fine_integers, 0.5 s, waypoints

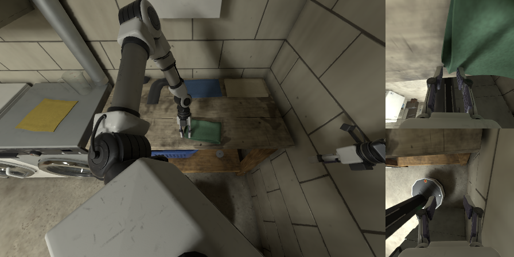R 584 -184 1040, 0 26 -97, 72 -67 -18, 60. L 352 348 890, -23 -27 -94, 62 -78 7, 31. Camera 106 50 1550, 39 38 -84, 70 -72 0
58428,-18423,104011,-26658,-11270,-1518,6029,35161,34759,88995,27669,9483,-4616,3124

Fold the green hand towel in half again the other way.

58432,-18424,104005,-26652,-11269,-1522,6028,35182,35020,90391,27854,9463,-4572,4425
